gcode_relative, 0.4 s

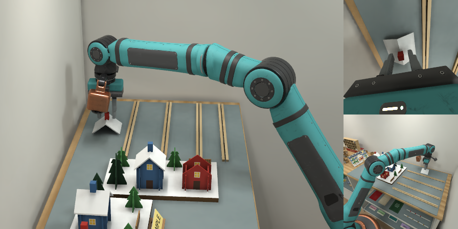R 738 -600 64, 0 0 -100, -97 24 0, 38. Base. Camera 916 1109 893, -21 -88 -44, -98 22 2

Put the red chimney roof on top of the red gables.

G91 G1 X0.2 Y-0.3 Z0.0 A-0.3 B-0.3 C0.0 S11.5
